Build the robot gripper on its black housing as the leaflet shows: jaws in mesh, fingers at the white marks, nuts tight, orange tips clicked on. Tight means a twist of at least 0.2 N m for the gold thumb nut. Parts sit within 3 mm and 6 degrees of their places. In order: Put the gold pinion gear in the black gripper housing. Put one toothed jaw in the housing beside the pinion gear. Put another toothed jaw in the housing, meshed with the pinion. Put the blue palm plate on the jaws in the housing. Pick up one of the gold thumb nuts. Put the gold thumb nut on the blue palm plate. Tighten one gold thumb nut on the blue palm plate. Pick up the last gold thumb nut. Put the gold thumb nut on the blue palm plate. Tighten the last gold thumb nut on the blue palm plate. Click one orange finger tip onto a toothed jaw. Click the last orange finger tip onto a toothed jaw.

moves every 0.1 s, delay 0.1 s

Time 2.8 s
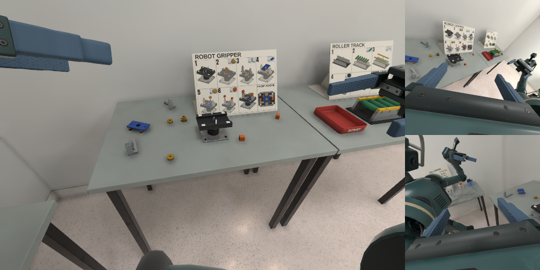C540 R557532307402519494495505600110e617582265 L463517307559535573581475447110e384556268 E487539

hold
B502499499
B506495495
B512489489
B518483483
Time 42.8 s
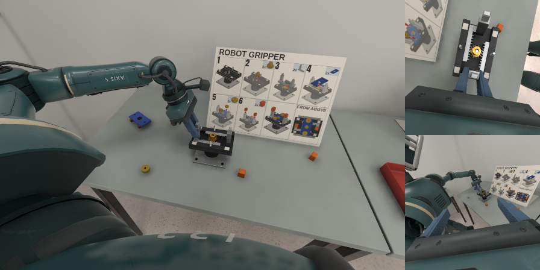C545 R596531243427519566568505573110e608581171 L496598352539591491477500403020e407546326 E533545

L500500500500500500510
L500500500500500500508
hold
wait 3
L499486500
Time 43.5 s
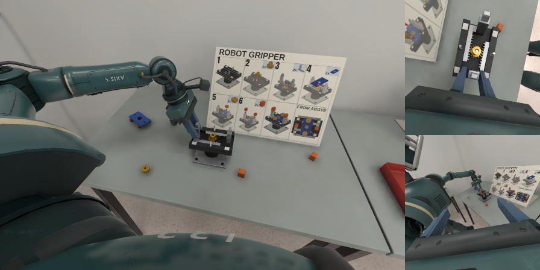C545 R596531243427519566568505573110e608580171 L496598352539591491477500403028e407546326 E533545

L498471501500499500503
L495457502500495500500
L492452503500491500500
L487458506500487500500
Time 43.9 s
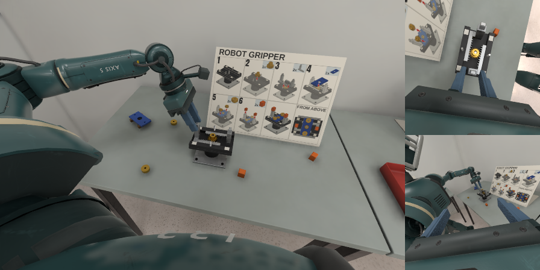C545 R596531243427519566568505573110e608580171 L495588352540591492480500402031e406543325 E533545

L483471507500483500500
L480487508500481500500
L479499508500481500504
L479507507500481500500
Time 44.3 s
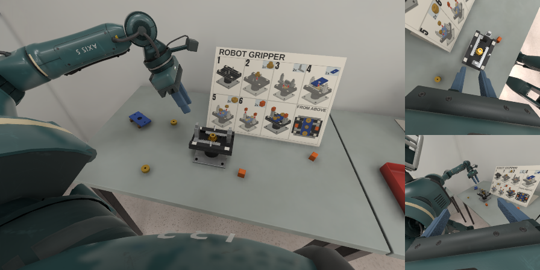C545 R596531243427519566568505573110e608580171 L488575355540591502503500400031e401540321 E533545

L479510507501481500506
L479511507501481500500
L478511508500481500500
L478510508500481499500
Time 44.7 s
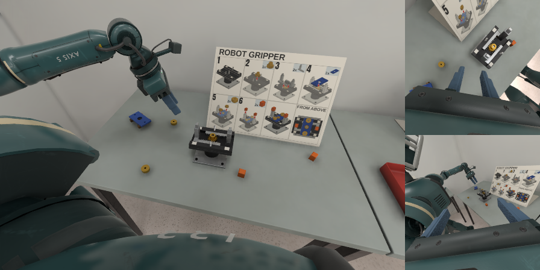C545 R596531243427519566568505573110e608580171 L479578358538591514531501405037e394538314 E533545

L479510507500481499504
L479510507500481500500
L479511507500481500500
L478511507501481500500
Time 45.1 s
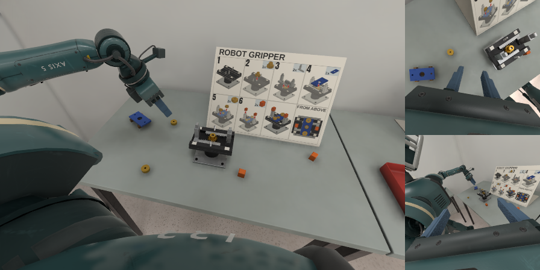C545 R596531243427519566568505573110e608581171 L470583361534591524556500417041e390537307 E533545

L478510507501481500504
L478510507500481500500
L478511507500481500500
L477511506500481500500
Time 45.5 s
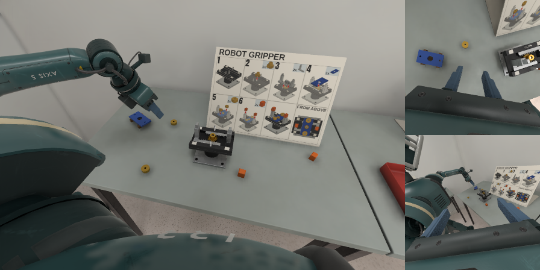C545 R596531243427519566568505573110e608581171 L461587364526591533577501436045e387535302 E533545

L478510506500481500504e496500493
L478510506500481500500e497503495
L478510507501481500500e499500496
L478510506501481500500
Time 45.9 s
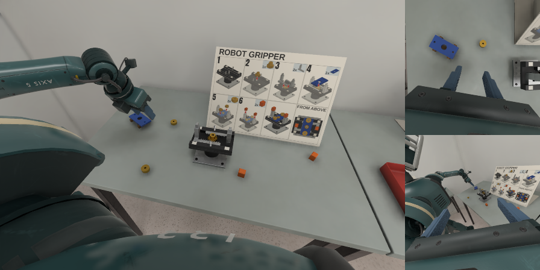C545 R596530243427519566568505573110e608580171 L453591366518591538590500457049e385535299 E533545

L478511506500481501505
L479510507500480501500
L481511508500480500500
L484511508500481500500
